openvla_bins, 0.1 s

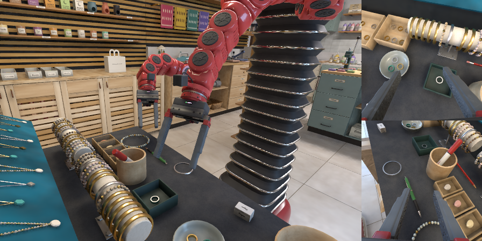R -115 14 729, 11 89 -44, -97 0 -24, 43. L -14 84 456, -31 92 -23, -89 -19 41, 80. Camera 385, 4 -93 -36

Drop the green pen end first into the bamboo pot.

130 137 128 134 123 125 138 129 129 126 127 127 127 254
